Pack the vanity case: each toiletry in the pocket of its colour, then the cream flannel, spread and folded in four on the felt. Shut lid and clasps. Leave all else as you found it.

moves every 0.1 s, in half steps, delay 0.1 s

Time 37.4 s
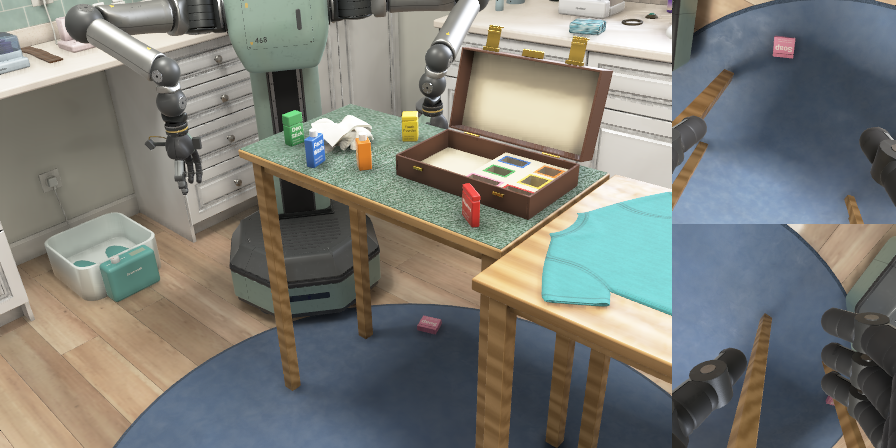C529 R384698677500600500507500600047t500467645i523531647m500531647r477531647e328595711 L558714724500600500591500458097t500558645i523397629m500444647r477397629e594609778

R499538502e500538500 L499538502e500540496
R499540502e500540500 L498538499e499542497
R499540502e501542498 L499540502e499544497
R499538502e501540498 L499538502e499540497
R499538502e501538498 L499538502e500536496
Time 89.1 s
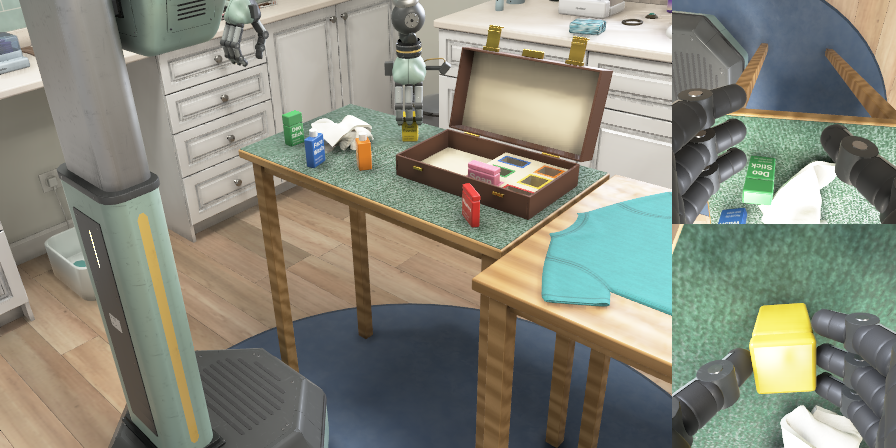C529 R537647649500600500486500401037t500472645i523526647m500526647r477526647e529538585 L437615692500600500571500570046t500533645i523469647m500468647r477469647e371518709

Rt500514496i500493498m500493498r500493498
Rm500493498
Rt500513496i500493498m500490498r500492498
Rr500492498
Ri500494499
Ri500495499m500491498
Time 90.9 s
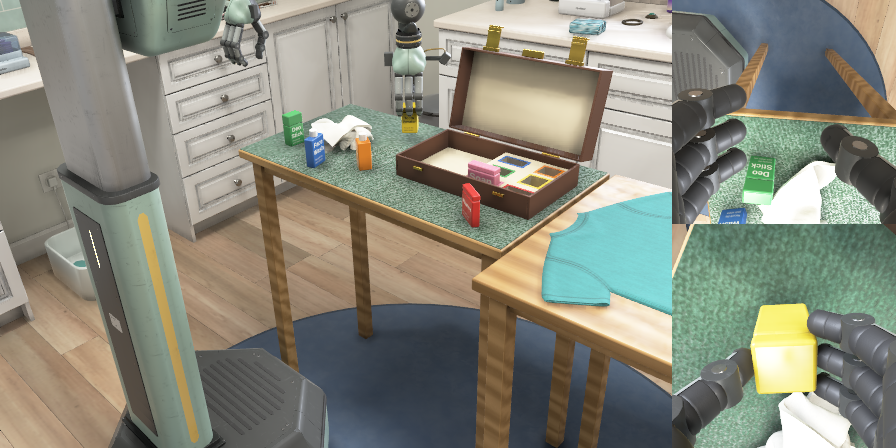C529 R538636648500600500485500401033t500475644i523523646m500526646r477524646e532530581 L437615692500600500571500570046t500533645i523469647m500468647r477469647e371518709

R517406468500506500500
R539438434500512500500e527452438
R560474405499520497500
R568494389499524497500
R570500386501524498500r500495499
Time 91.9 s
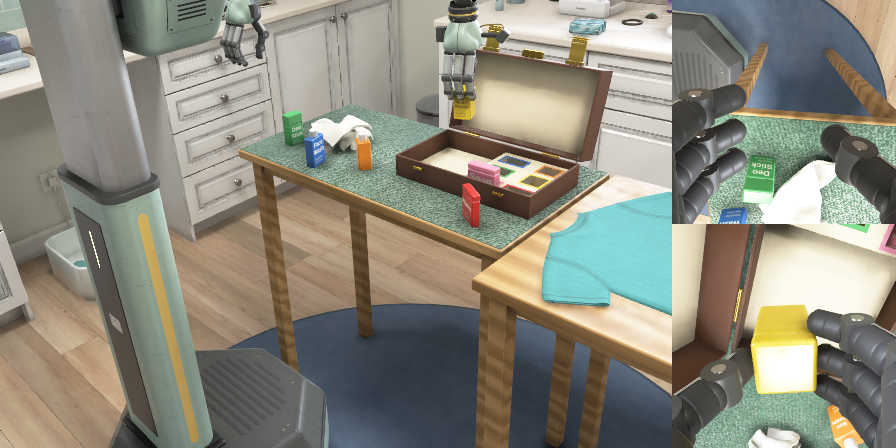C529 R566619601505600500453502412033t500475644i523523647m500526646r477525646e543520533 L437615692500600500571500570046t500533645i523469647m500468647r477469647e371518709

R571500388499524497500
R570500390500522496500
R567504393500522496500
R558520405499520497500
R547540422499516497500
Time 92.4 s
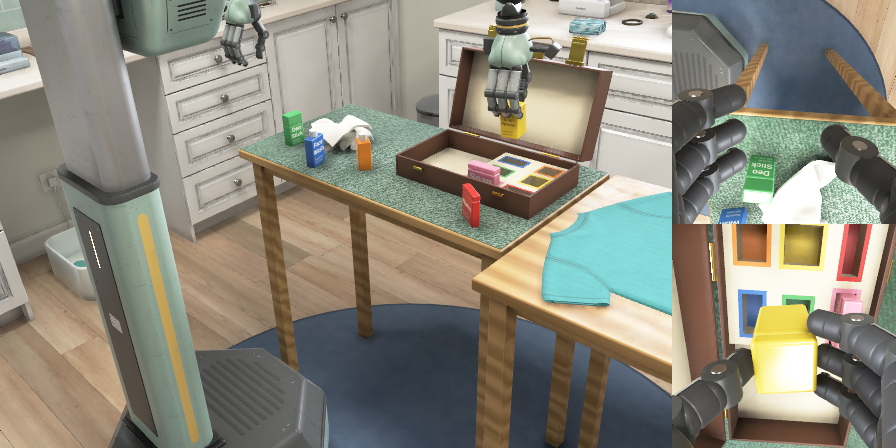C529 R585620570507600499435504424033t500475644i523523647m500526646r477525646e541523514 L437615692500600500571500570046t500533645i523469647m500468647r477469647e371518709

R526556457499510497500
R509564482e504518517
R500554500e507508520
R497538501e505506515
R496518500e501504509
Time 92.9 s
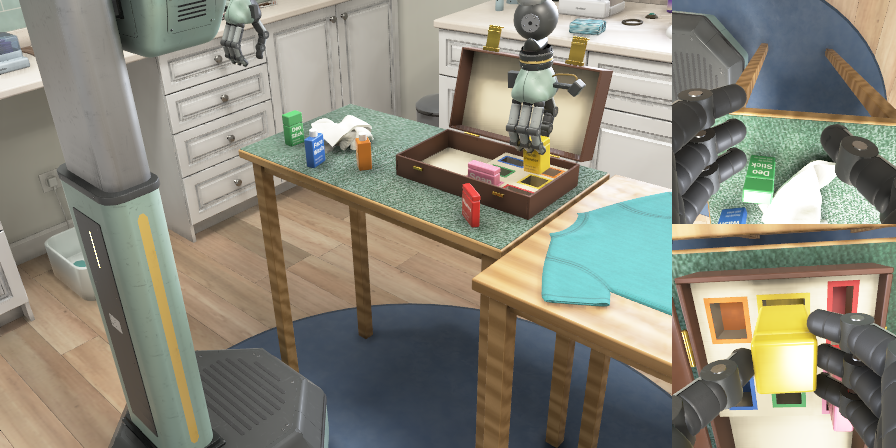C529 R591634562508600497430504429033t500475644i523523647m500526646r477525646e541528516 L437615692500600500571500570046t500533645i523469647m500468647r477469647e371517709

Re499506502
hold
R498500499
R499502502
R497508503503500497500
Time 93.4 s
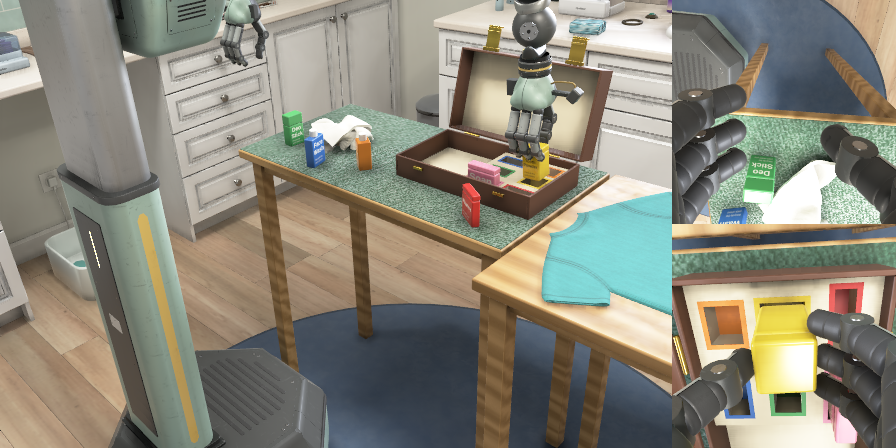C529 R591636561508600497430504429033t500475644i523523647m500526646r477525646e541529516 L437615692500600500571500570046t500533645i523469647m500468647r477469647e371518709

R495514502507500494500
R494514500
R496510500
R494506500
R492504499
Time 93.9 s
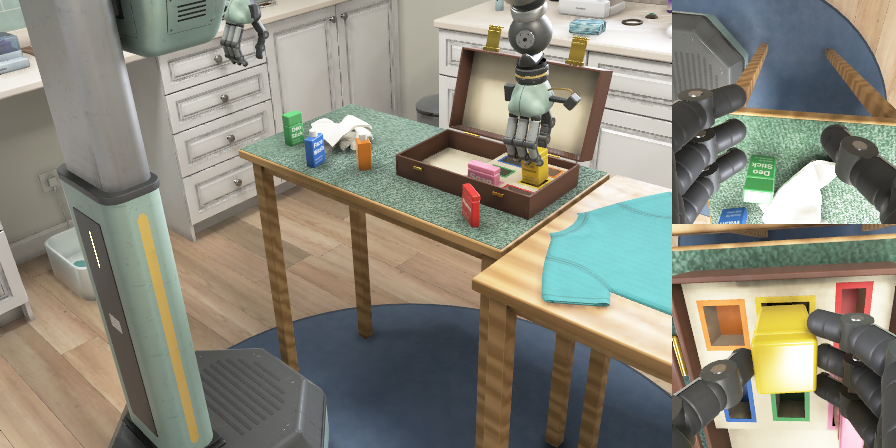C529 R590639562510599500430508429033t500475644i523523647m500526646r477525646e541530514 L437615691500600500571500570046t500533645i523469647m500468647r477469647e371518709

R494504500
R498506499499500502500
R503512499500500506500
R504518500500500511500
R506522502498500510500
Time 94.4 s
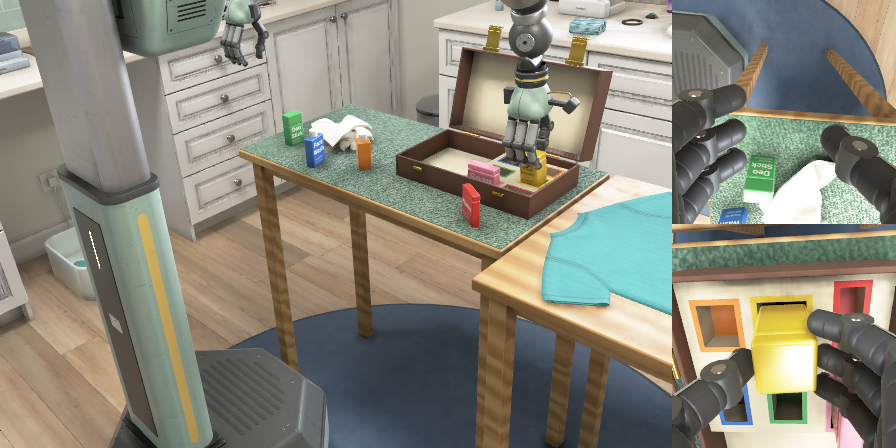C529 R590641562507600500430505429033t500475644i523523647m500526646r477525646e542531517 L437615692500600500571500570046t500533645i523469647m500468647r477469647e371518709

R506522502499500508500
R504518501500500506500
R500512500500500504500
R498506499
hold
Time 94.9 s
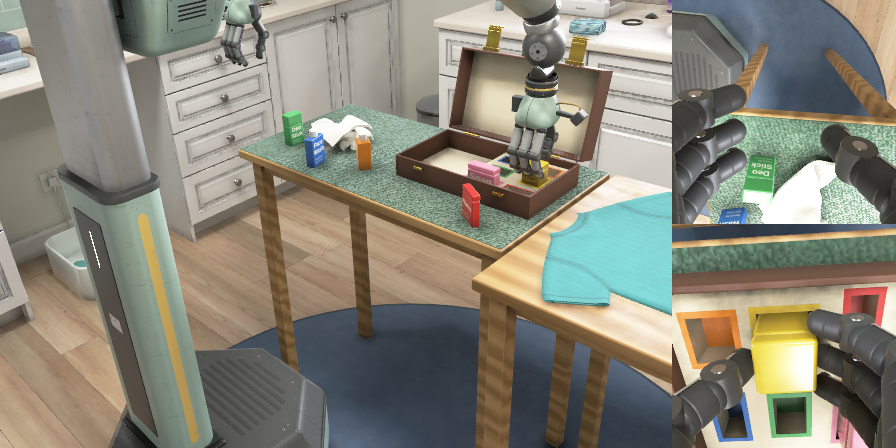C529 R591646562500600500430500429033t500475644i523523647m500526646r477525646e543534522 L437615692500600500571500570046t500533645i523469647m500468647r477469647e371518709

R498502499
hold
Rt500508498i500498499m500494498r500496499
Rt500503500i500499500m500498500r500499500
R499498497t500499500i500501500m500501500r500501500
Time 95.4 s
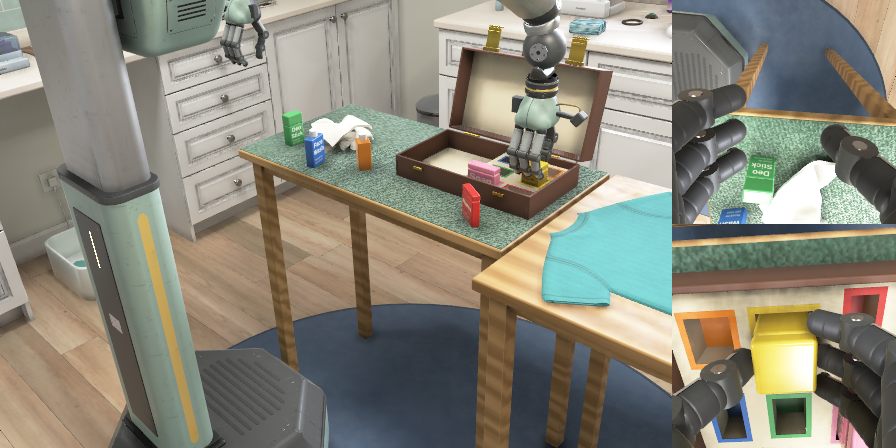C529 R591646562500600500430500429033t500474644i523523646m500526646r477525646e543534523 L437615692500600500571500570046t500533645i523469647m500468647r477469647e371518709

R499496497
R498494499t500499500i500501500m500501500r500501500
R497484501i500502500m500501500r500501500
R494472498500502500500t500497500i500504500m500503500r500503500
R482452486500508500500t500493500i500509500m500506500r500507500
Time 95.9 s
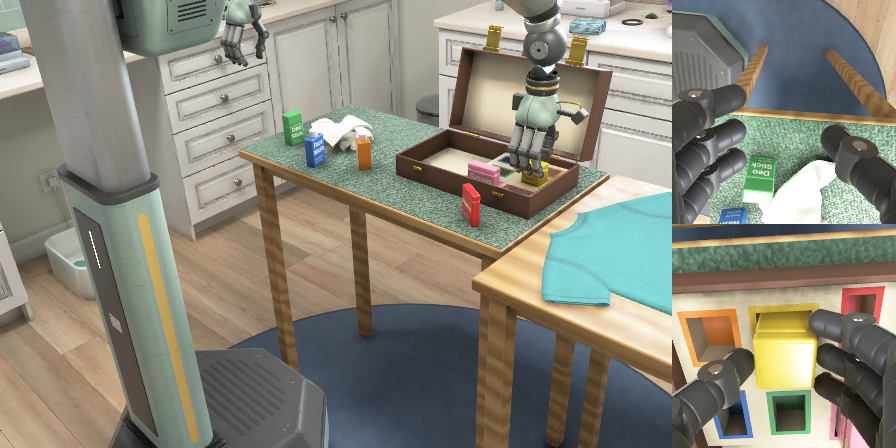C529 R591643562500600500430500429037t500473645i523525647m500528647r477526647e542532521 L437615692500600500571500570046t500533645i523469647m500468647r477469647e371518709

R464440472500518500500
R438452451500532500500m500503500e476472415
R414474435500542500500
R405492430500546500500
R405500430499546502500
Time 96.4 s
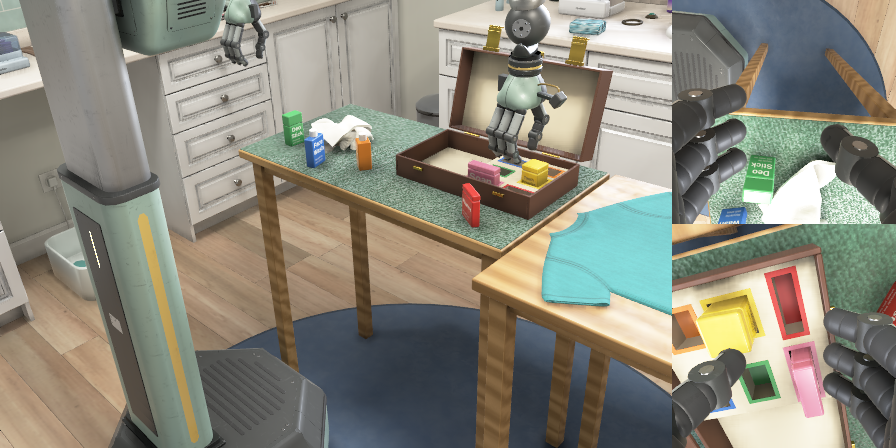C529 R575632550501600500413501451048t500466645i523533647m500533647r477533647e533529496 L437615692500600500571500570046t500533645i523469647m500468647r477469647e371517709

R417506439501542503500
R431512451502536501500
R456516469500522500500
R474520483499512502500
R490514494
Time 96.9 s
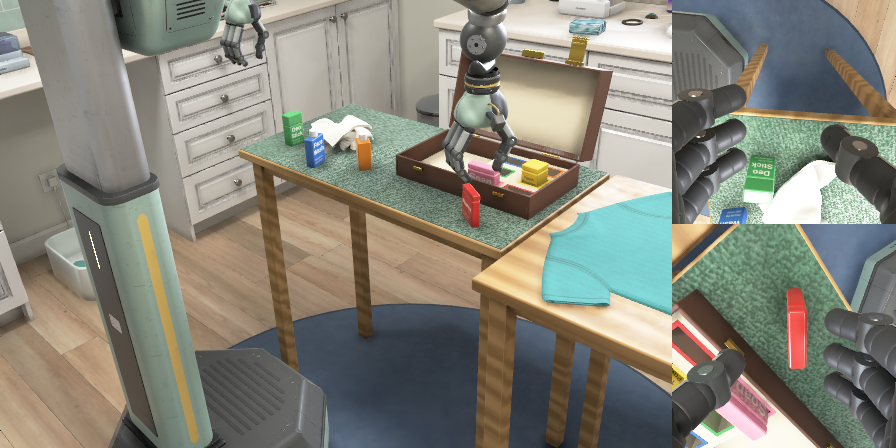C529 R558634537501600500402501480049t500466645i523533647m500533647r477533647e523532481 L437615692500600500571500570046t500533645i523469647m500468647r477469647e371517709

R496506499
hold
hold
hold
hold
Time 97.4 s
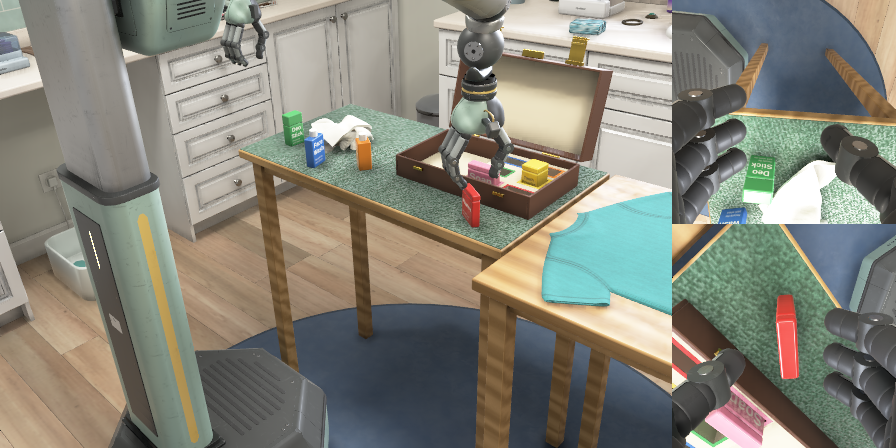C529 R557636537500600500402500481049t500466645i523533647m500533647r477533647e523532481 L437615692500600500571500570046t500533645i523469647m500468647r477469647e371517709

R497500501
R497500503
hold
hold
hold
R495514507t500503500i500496500m500497500r500497500
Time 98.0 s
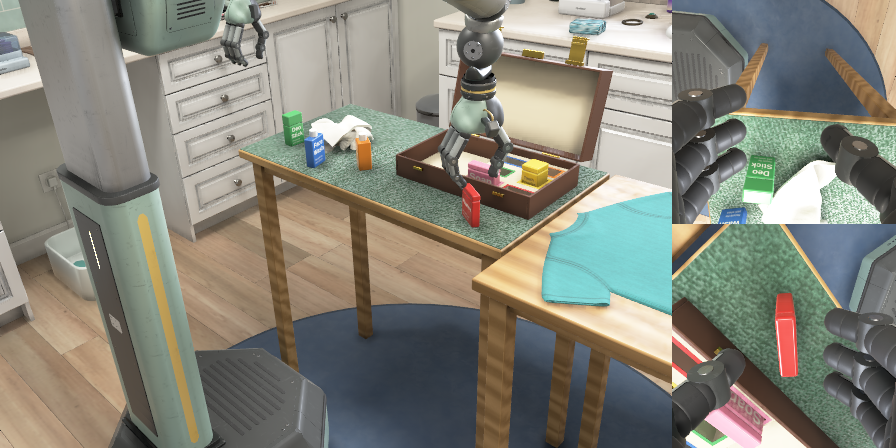C529 R557636537500600500402500481049t500466645i523533647m500533647r477533647e523532481 L437615692500600500571500570046t500533645i523469647m500468647r477469647e371517709

R492528514t500505500i500495500m500495500r500495500
R491538516i500495500m500495500
R491542512t500505500i500495500m500495500r500495500
R493538506500498500500t500505500i500495500m500495500r500495500
R495530502t500505500i500495500m500495500r500495500
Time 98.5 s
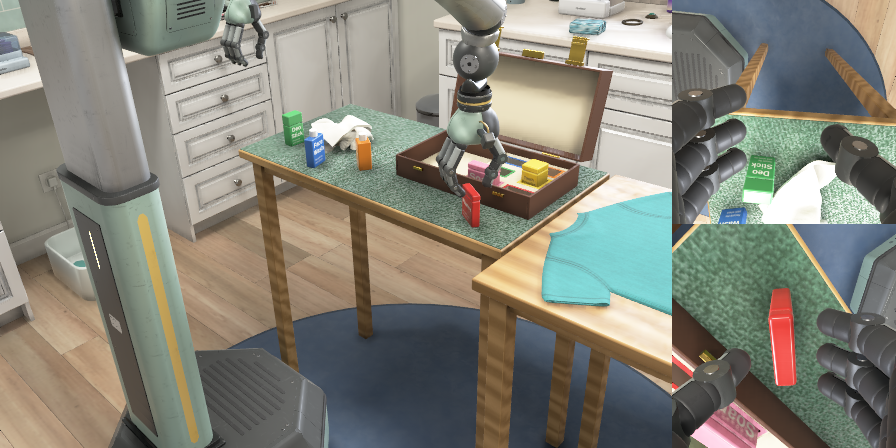C529 R555644540500600500402500481038t500471645i523527647m500527647r477528647e528533487 L437615692500600500571500570046t500533645i523469647m500468647r477469647e371517709

R496516500t500505500i500495500m500495500r500495500
R498506499t500505500i500495500m500495500r500495500
Rt500505500i500495500m500495500r500495500
Rt500504500i500495500m500495500r500495500
Rt500504500i500495500m500495500r500495500
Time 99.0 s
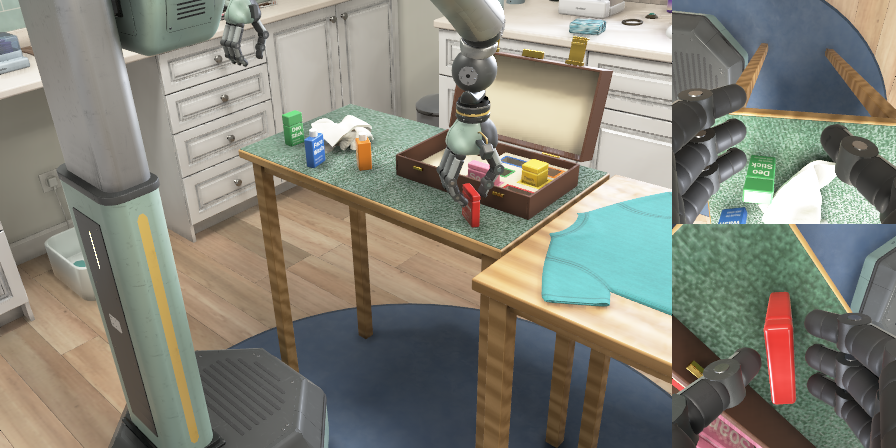C529 R555647541500600500402500480024t500478645i523520647m500520647r477520647e528533488 L437615692500600500571500570046t500533645i523469647m500468647r477469647e371517709

Rt500504500i500495500m500495500r500495500
Rt500504500i500495500m500495500r500495500
Rt500504500i500495500m500495500r500495500
Rt500504500i500495500m500495500r500495500
Rt500499500i500495500m500499500r500495500
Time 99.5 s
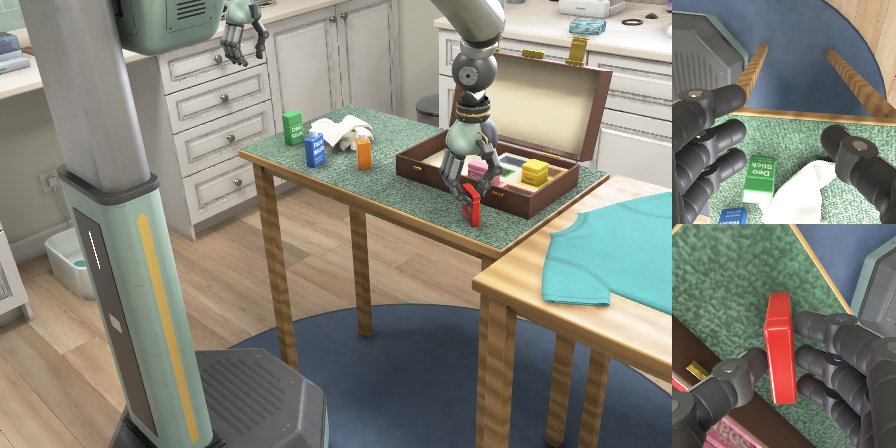C529 R555647541500600500402500480014t500482645i523514647m500514647r477514647e528533487 L437615692500600500571500570046t500533645i523469647m500468647r477469647e371517709

Rt500502499i500499499m500499499r500499499
Rt500507497i500498498m500497498r500498498
R498498499t500512496i500497498m500495498r500497498
R498482499i500495498r500496498
R498460499m500494498r500495498
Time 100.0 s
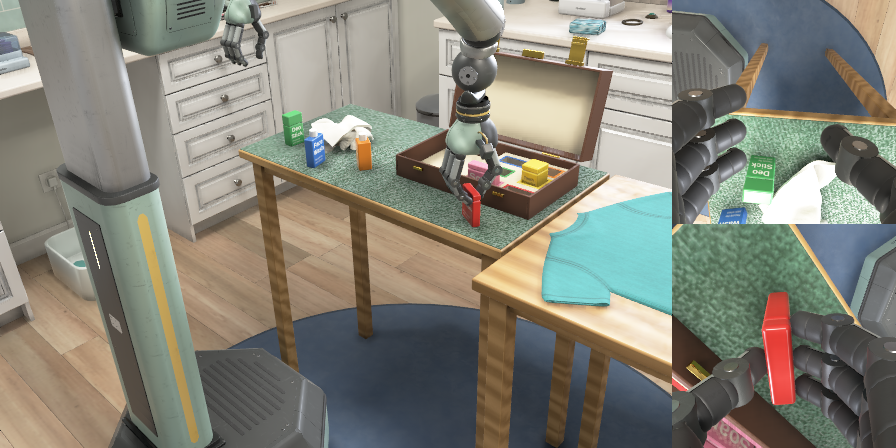C529 R555646541500600500402500480012t500483644i523513646m500513646r477513646e528533487 L437615692500600500571500570046t500533645i523469647m500468647r477469647e371517709

R498432499
R499410502501498498500
R512400507500490496500
R529408514499478493500
R556440527501460487500
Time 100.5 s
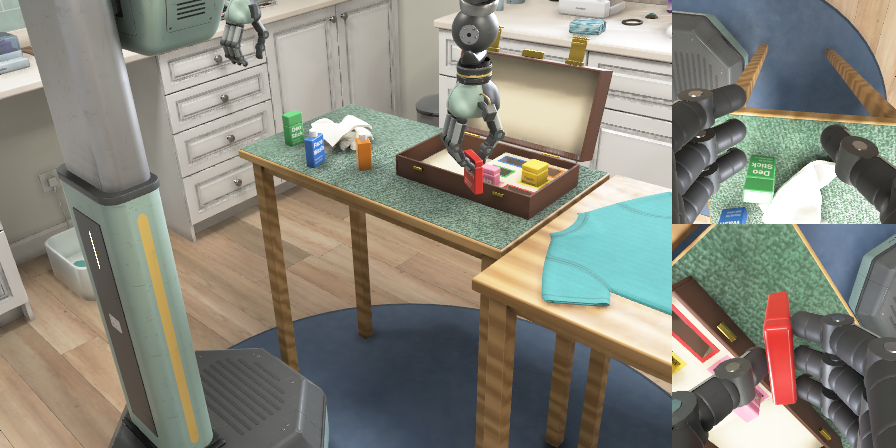C529 R557624542502600501403502475011t500483645i523513646m500513646r477513646e523530481 L437615692500600500571500570046t500533645i523469647m500468647r477469647e371517709

R576478537503444482500
R578514536506442481500
R568538529507450483500
R540556518506468490500
R514566508504486495500
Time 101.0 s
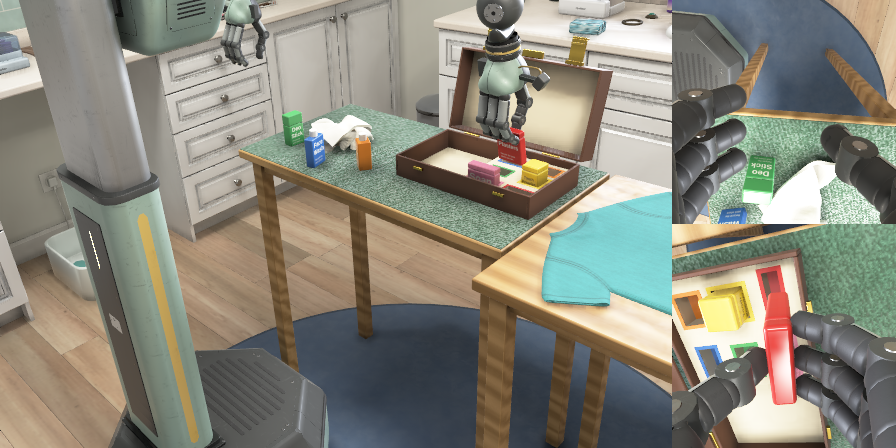C529 R577624550515599508426517435011t500483645i523513646m500512646r477513646e528530487 L437615692500600500571500570046t500533645i523469647m500468647r477469647e371517709

R501558503
R497544501501500498500
R496522500
R496506499
hold
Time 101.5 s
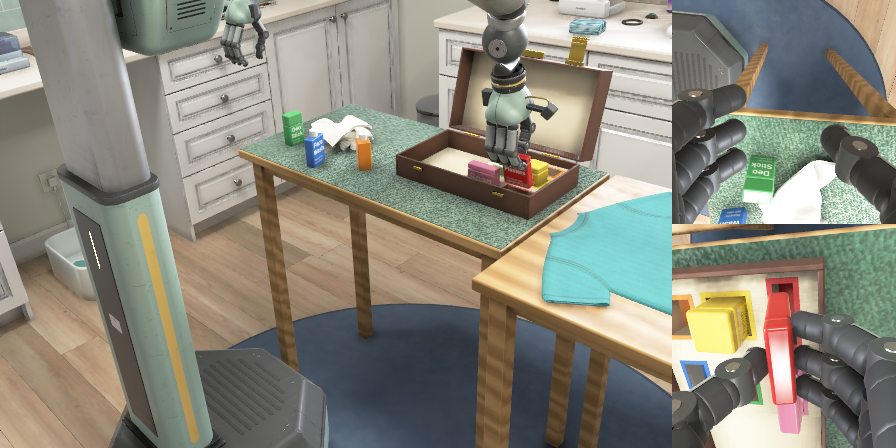C529 R578635551516598510429518432011t500483645i523513646m500512646r477513646e529532489 L437615692500600500571500570046t500533645i523469647m500468647r477469647e371517709

hold
R500510500498498499500
R503518499497498501500
R501518498
R496512499
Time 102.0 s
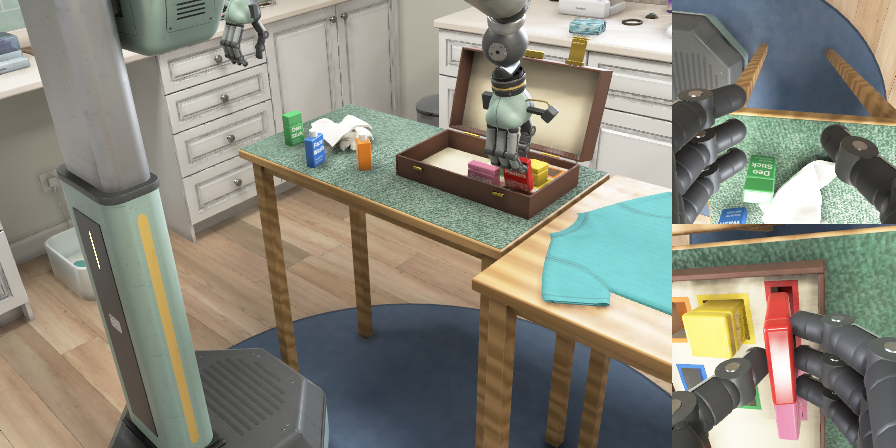C529 R579638550515598509429517432011t500483645i523513646m500512646r477513646e530532491 L437615692500600500571500570046t500533645i523469647m500468647r477469647e371517709

R492508499
R490504498
R494504500499500502500
R499506502496500505500e514492519
R505512504492498510500
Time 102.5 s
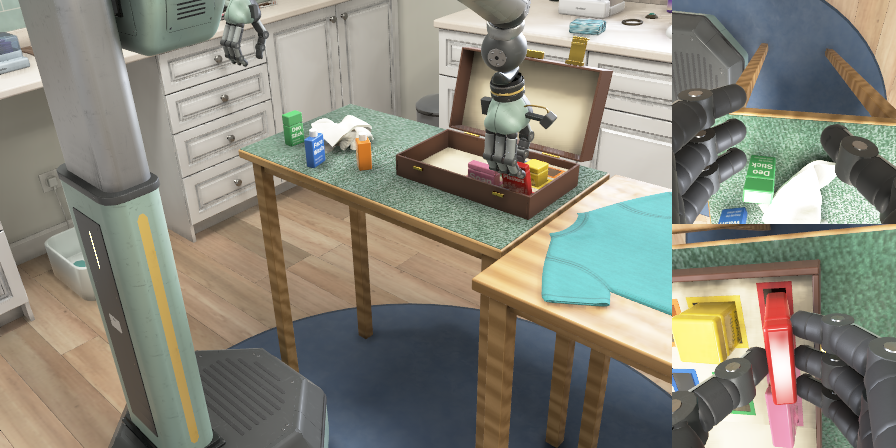C529 R577640550514599508429516432011t500483645i523513646m500512646r477513646e531532493 L437615692500600500571500570046t500533645i523469647m500468647r477469647e371517709

R510516506490500513500
R510520506490500515500
R509522506490500515500
R505518504493500512500
R503514503497500507500
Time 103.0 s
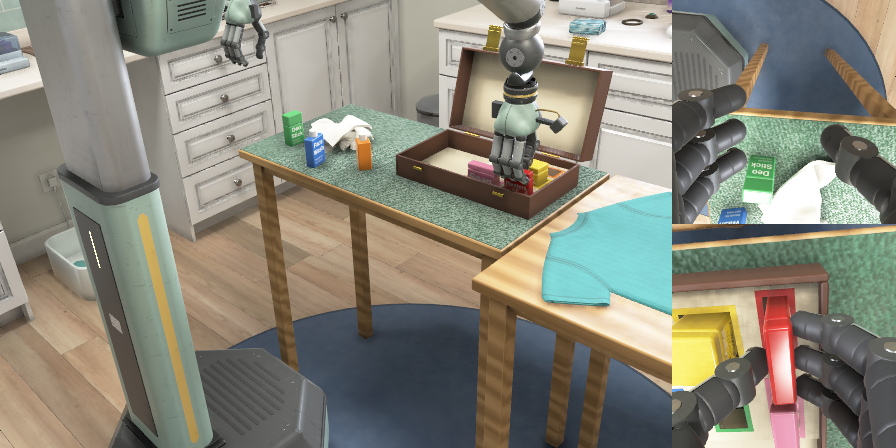C529 R580644552501600500428500431011t500483645i523513646m500512646r477513646e538533506 L437615692500600500571500570046t500533645i523469647m500468647r477469647e371518709

hold
hold
hold
hold
Rt500508497i500496499m500495498r500497499
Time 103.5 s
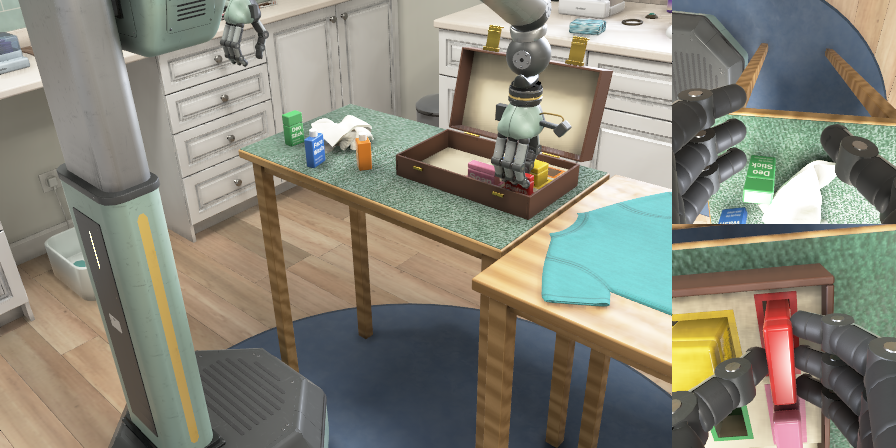C529 R581645552499600499428499431011t500483645i523513646m500512646r477513646e539534508 L437615692500600500571500570046t500533645i523469647m500468647r477469647e371518709

R498500499t500503499i500499500m500498500r500499500
R498498499t500499500i500501500m500501500r500501500
R498494499
R497482501t500499500i500501500m500501500r500501500
R494468504t500499500i500501500m500501500r500501500
R479448515500504500500t500497500i500503500m500503500r500503500
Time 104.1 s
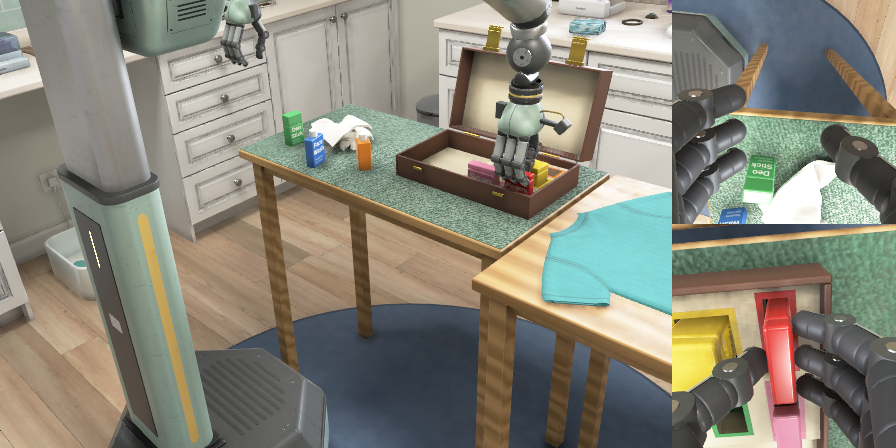C529 R580643552499600499428499431015t500481645i523514647m500514647r477514646e538532506 L437615692500600500571500570046t500533645i523469647m500468647r477469647e371518709

R458436529498510499500t500493500i500508500m500508500r500508500
R429454549498518499500t500490500i500511500m500511500r500511500
R405480565500522500500t500488500i500513500m500513500r500513500e504488512 Le500496500
R394494576500524500500t500488500i500513500m500513500r500513500
R394500576500526500500t500489500i500511500m500511500r500511500
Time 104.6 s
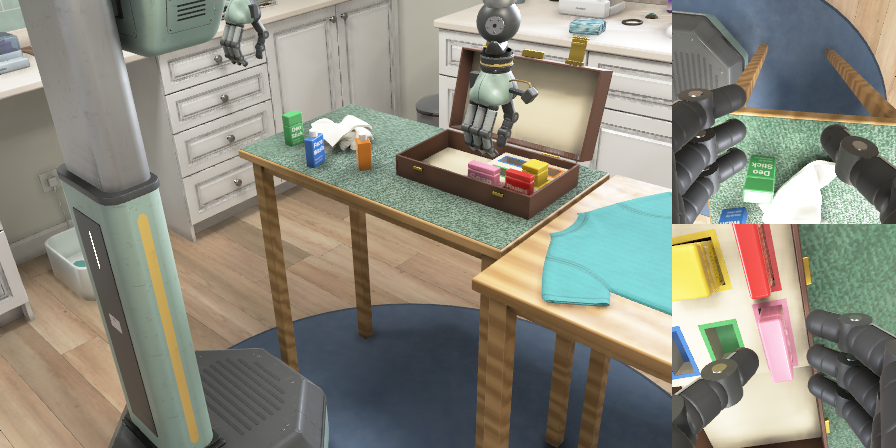C529 R563631565499600499419499442037t500471645i523526647m500526647r477526647e538529506 L437615692500600500571500570046t500533645i523469647m500468647r477469647e371518709

R394502576500526500500t500493500
R391502577502526501500i500504500m500504500r500504500
R395502574502526501500e520500575
R395502574500526500500e517496587
R394500576500526500500e514500600
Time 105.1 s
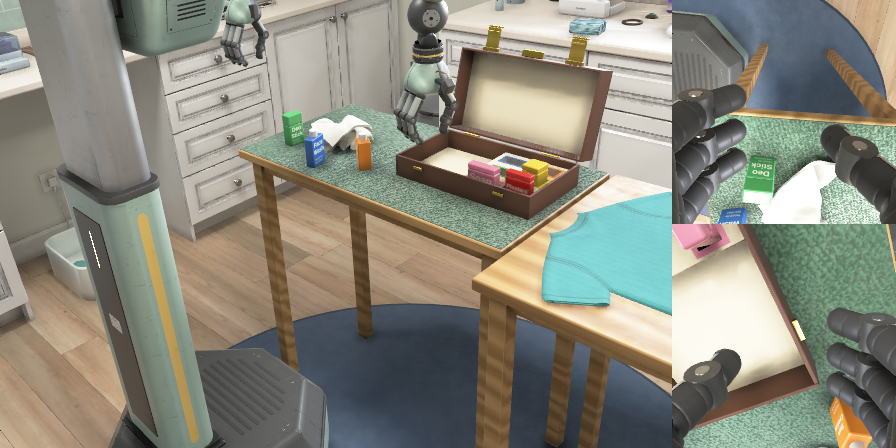C529 R535632587500600500407500463054t500463645i523535647m500535647r477535647e543530525 L437615692500600500571500570046t500533645i523469647m500468647r477469647e371518709

R399502574500526500500e507504600
R407502566502522501500
R423502553502518501500
R444502538499514502500e492490568 Le503496499
R465500523499510502500e494474552
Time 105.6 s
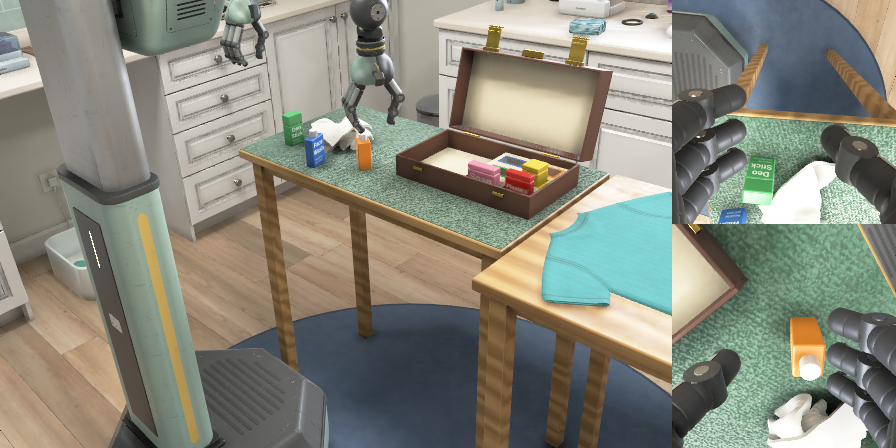C529 R510632606500600500402500483054t500463645i523535647m500535647r477535647e543532550 L437615692500600500571500570046t500533645i523469647m500468647r477469647e371517709

R483500510
hold
hold
hold
hold
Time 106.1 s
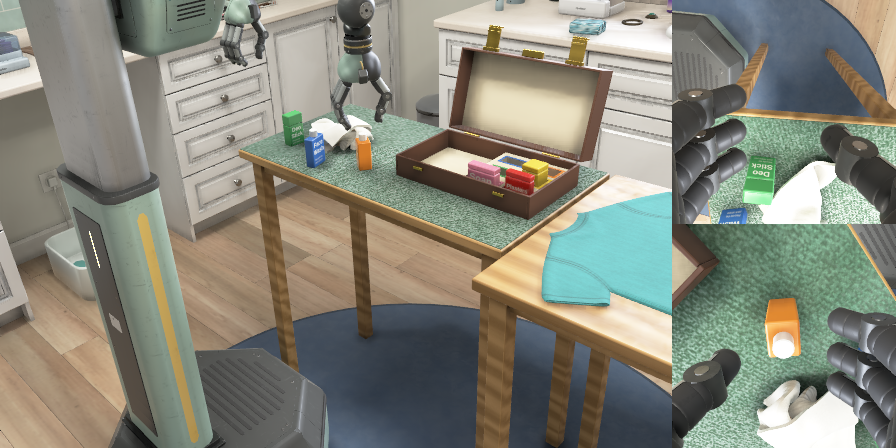C529 R507631608500600500401500486054t500463645i523535647m500535647r477535647e543530553 L437615692500600500571500570046t500533645i523469647m500468647r477469647e371517709

hold
R501502496
hold
hold
hold
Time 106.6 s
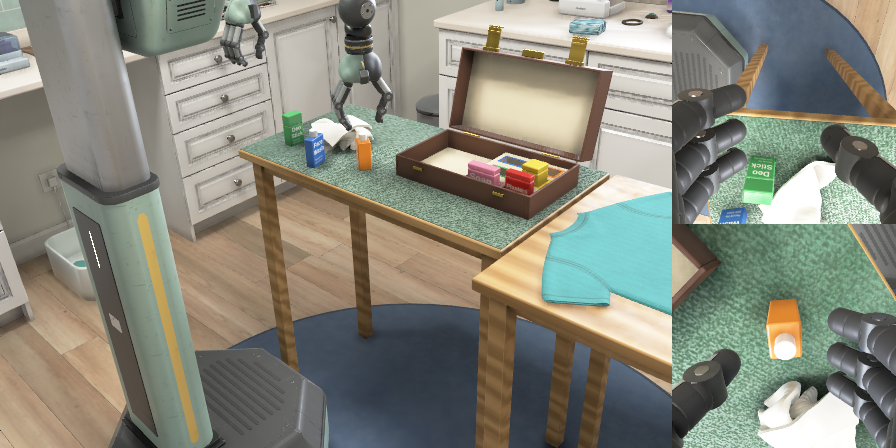C529 R508632608500600500401500486054t500463645i523535647m500535647r477535647e543530552 L437615692500600500571500570046t500533645i523469647m500468647r477469647e371517709

R498514506t500504500i500496500m500496500r500497500
R495526513t500507500i500493500m500493500r500493500
R496536516t500510500i500490500m500490500r500490500
R497540512t500512500i500488500m500488500r500488500
R498542506t500503500i500499500m500499500r500499500
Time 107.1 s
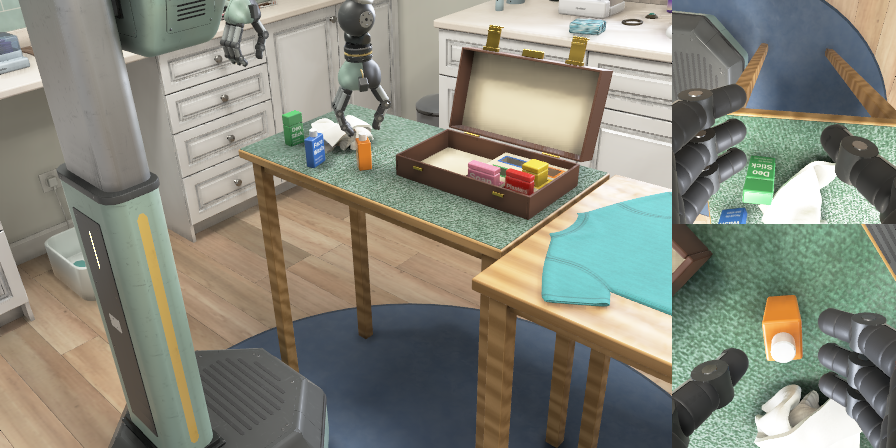C529 R507639611500600500401500486037t500471645i523526647m500526647r477526647e542535556 L437615692500600500571500570046t500533645i523469647m500468647r477469647e371517709

R497538501t500506498i500497499m500497499r500498499
R498534499t500502500i500498500m500498500r500499500
R499526497t500505500i500495500m500495500r500495500
R499514497i500495500m500495500
Rt500504500r500495500
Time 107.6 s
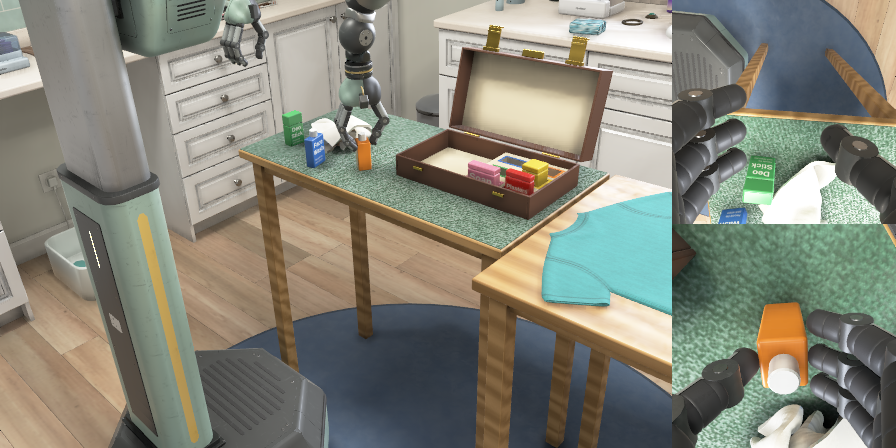C529 R507646611500600500401500486028t500476645i523521647m500522647r477522646e541540558 L437615692500600500571500570046t500533645i523469647m500468647r477469647e371517709

Rt500504498r500499499
R501502498t500509497i500497499m500495499r500497499
Rt500512495i500495498m500493497r500496498
Rt500511496
Rt500512496i500495498m500491497r500494498
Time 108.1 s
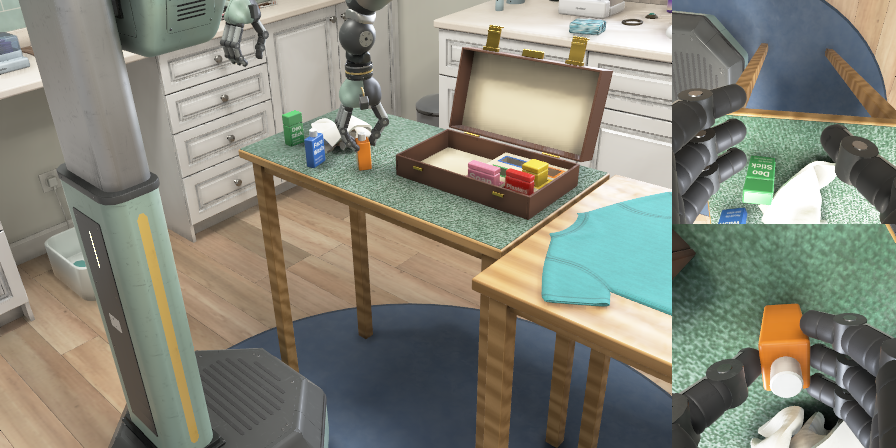C529 R507646611500600500401500486025t500479644i523518646m500522646r477521646e541540558 L437615692500600500571500570046t500533645i523469647m500468647r477469647e371517709

Ri500496499m500489497r500493498
R498498499t500512496
R498484499i500498500
R499462497e503468499
R501434498e504450495
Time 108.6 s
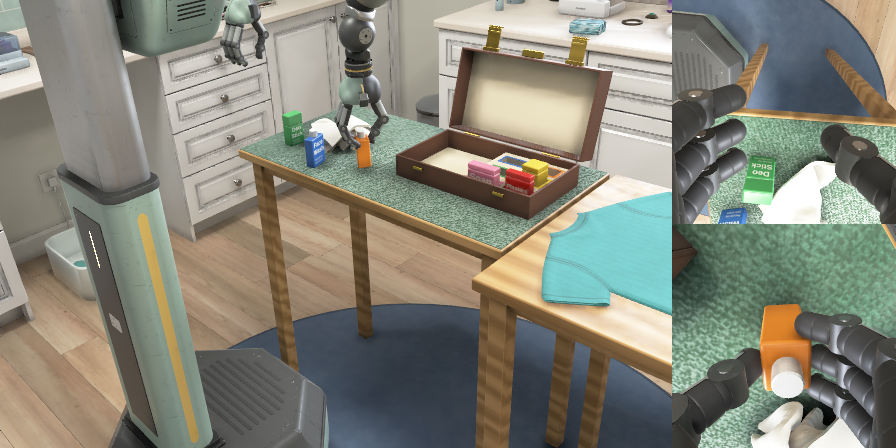C529 R507642611500600500401500486025t500479644i523516645m500522646r477520646e541537557 L437615692500600500571500570046t500533645i523469647m500468647r477469647e371517709

R503412497501498498500e508436486
R513404490501496498500e506428474
R530408484498494499500t500511497i500499500e502414468
R568434471498488499500e503432443
R601470457496480499500e505464422
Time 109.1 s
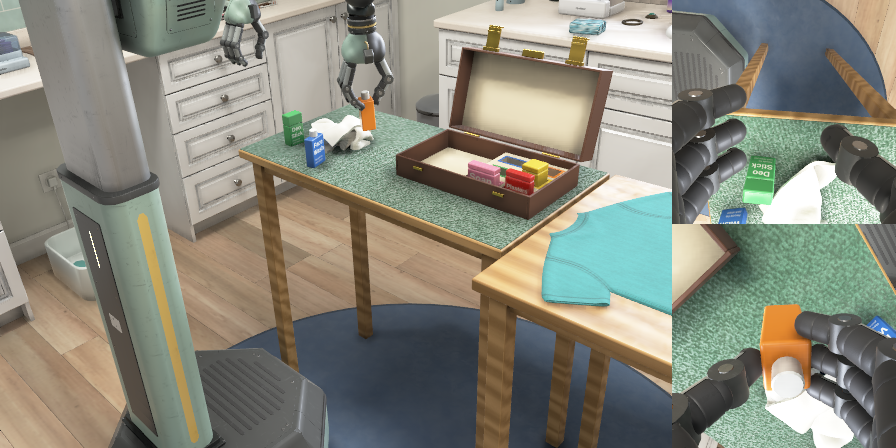C529 R515619608501600500402501480025t500479644i523516645m500522646r477520646e543519548 L437615692500600500571500570046t500533645i523469647m500468647r477469647e371517709

R617496450496478499500t500510497i500501500r500494499e504488426
R622500450499478497500m500490497e500494429
R622502450499478497500t500509497r500495499e498496441
R616502452497476497500t500508497e496496455
R621500452498476495500m500491498e496496462
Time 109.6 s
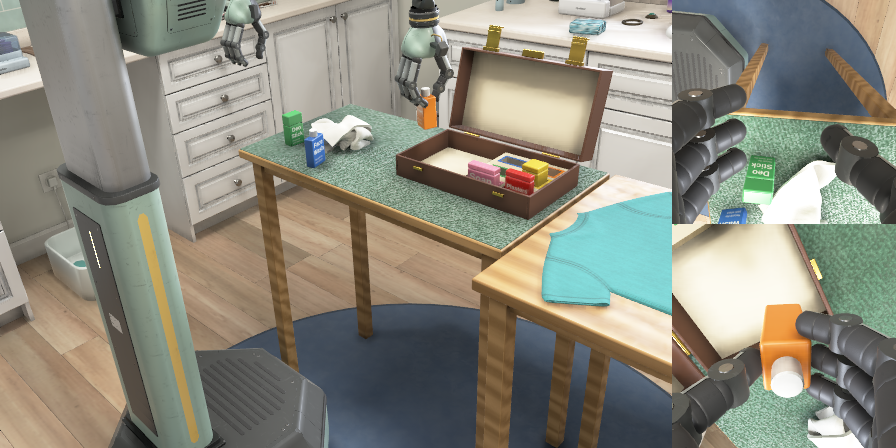C529 R548618594502600498409501460025t500479644i523516645m500522647r477521646e543518529 L437615692500600500571500570046t500533645i523469647m500468647r477469647e371517709

R622500450500476496500i500501501e496496468
R617502450500476496500e497504480
R619502451498476495500t500507498
R619500451498476495500i500501500r500496499
R616502452498476495500
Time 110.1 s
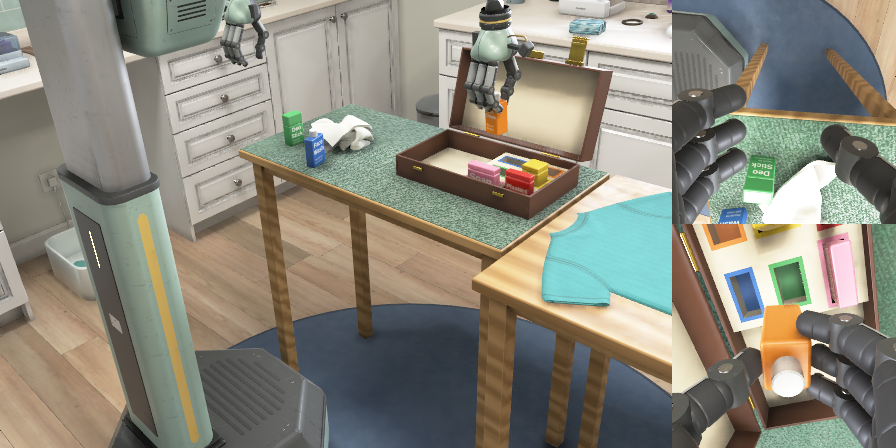C529 R582618579506600497420503440025t500479644i523516646m500522647r477521646e542519523 L437615692500600500571500570046t500533645i523469647m500468647r477469647e371518709

R601520459500480496500
R580538467500484496500t500506498i500502500
R547556480499490497500
R517564494
R502556501501498498500
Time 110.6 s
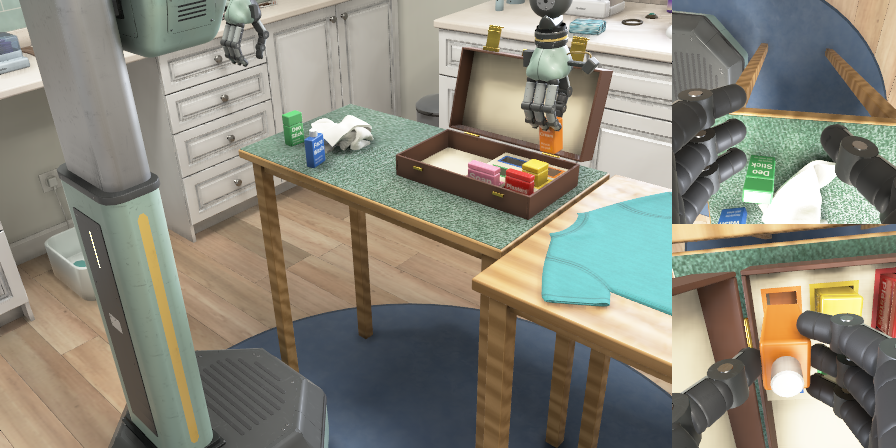C529 R600629571508600497428503431025t500479644i523517646m500522647r477521646e544525530 L437615692500600500571500570046t500533645i523469647m500468647r477469647e371518709

R496540500
R496522500
Rt500508498i500500501
hold
hold
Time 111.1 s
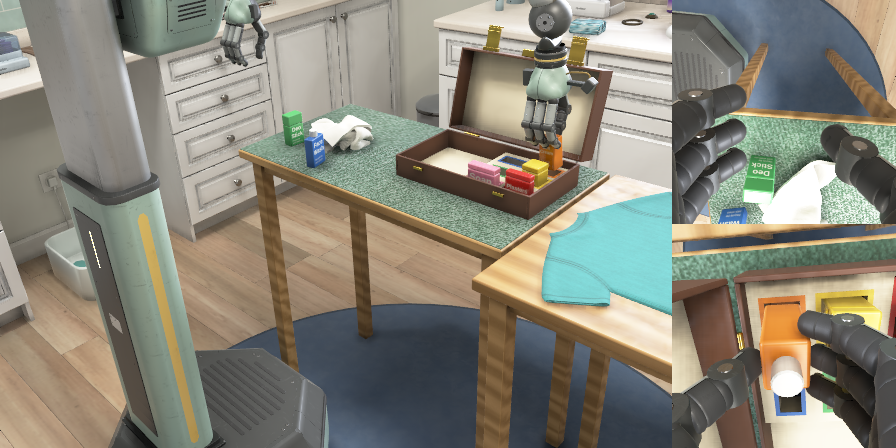C529 R600635571508600497428504430025t500479645i523517646m500522647r477521646e544528531 L437615692500600500571500570046t500533645i523469647m500468647r477469647e371518709

Rt500507498
Rt500506498i500501500
R496498500m500492498r500497499
Rt500505498i500502500
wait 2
R496508499501496496500t500506498i500501500
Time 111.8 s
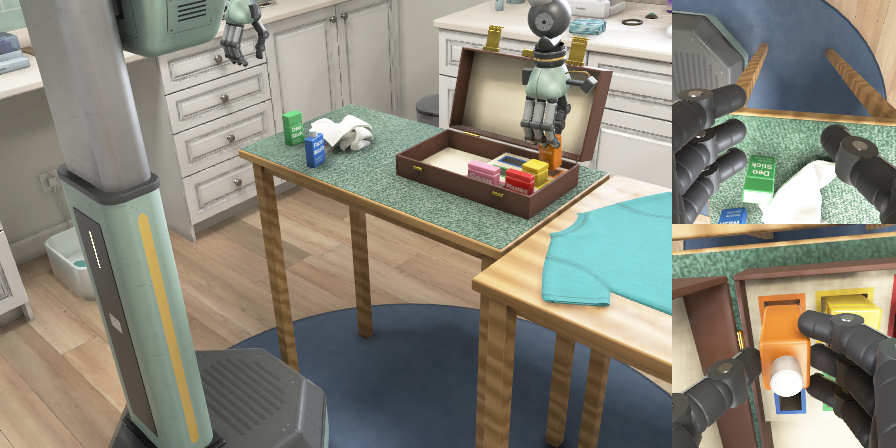C529 R600634571508600497428504430026t500478645i523518646m500522647r477520646e544528531 L437615692500600500571500570046t500533645i523469647m500468647r477469647e371518709

R496514499504494495500t500507498i500499500m500492497
R496512499503496497500t500508497e500512489
R496510499t500509497i500498499m500491497r500496499e500516496
R494508500
R492504499i500498500
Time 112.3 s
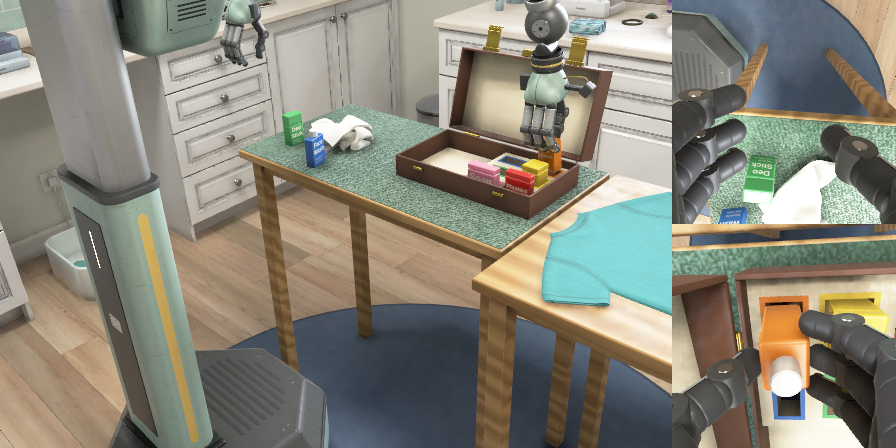C529 R600637571511599499431507428025t500478644i523518646m500522647r477520646e543531528 L437615692500600500571500570046t500533645i523469647m500468647r477469647e371517709

R494504500r500495499
R498506499501500503500t500509497
R502512501499498508500
R506518500497498512500r500496499
R508522501497500512500
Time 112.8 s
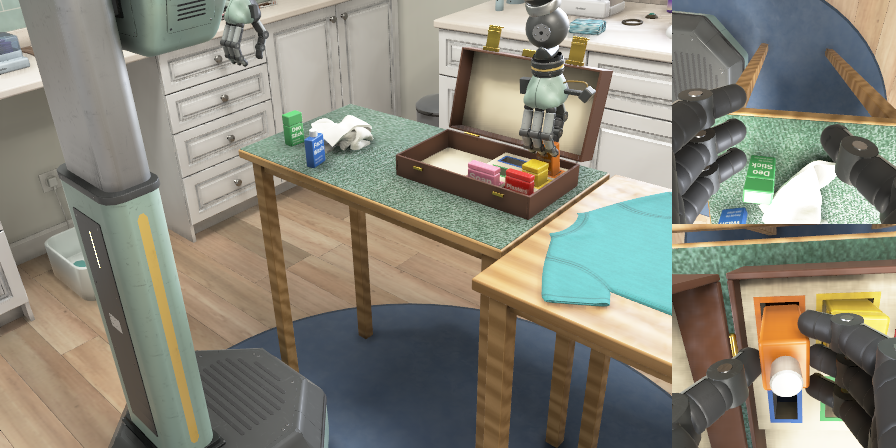C529 R600640571507600499431504428025t500478644i523518647m500521647r477520646e544533533 L437615692500600500571500570046t500533645i523469647m500468647r477469647e371517709

R507522503498500510500t500508498i500499500
R504516501498500506500
R500512500499500504500r500497499
Rm500492498
R498502499t500507498i500500499
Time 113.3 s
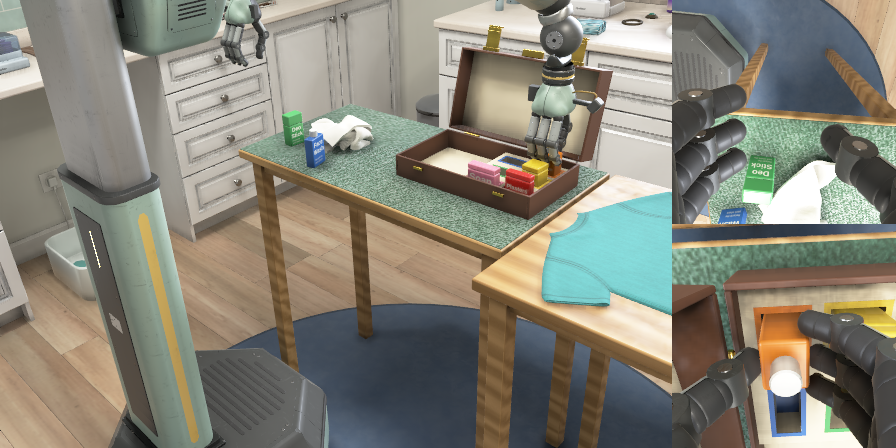C529 R601644572499600498431498428025t500478645i523518647m500521647r477520646e544538541 L437615692500600500571500570046t500533645i523469647m500468647r477469647e371517709

hold
Rt500506498
Rt500505498m500494498r500498499
Rt500502500m500498500r500499500
R496498499t500499500m500501500r500501500
R496496499i500501500
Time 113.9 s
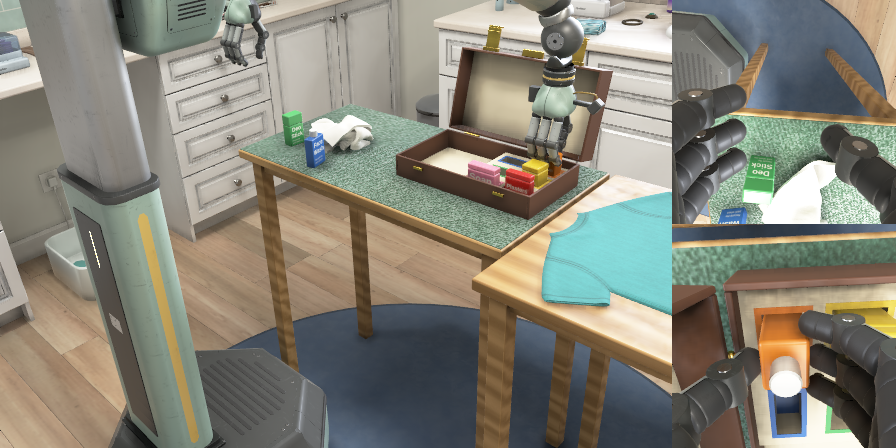C529 R601644572499600498431498428027t500477645i523518646m500522647r477521646e544538541 L437615692500600500571500570046t500533645i523469647m500468647r477469647e371517709

R498492499t500499500m500501500r500501500
R498482499t500499500i500502501m500501500r500501500
R491470501500502500500t500497500i500504501m500503500r500503500
R474452507500508500500t500493500i500509501m500506500r500507500
R449440514500516500500t500491500i500512500m500508500r500509500
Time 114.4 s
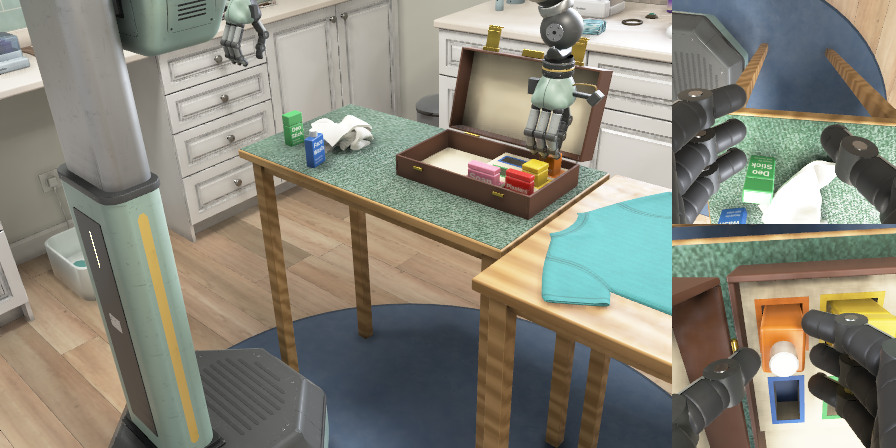C529 R599637573499600498429498430034t500474645i523522647m500526647r477524646e544533537 L437615692500600500571500570046t500533645i523469647m500468647r477469647e371517709

R417454525500526500500
R391480536500532500500
R378494541500536500500e498490467
R378500541501538503500
R378502541501538503500
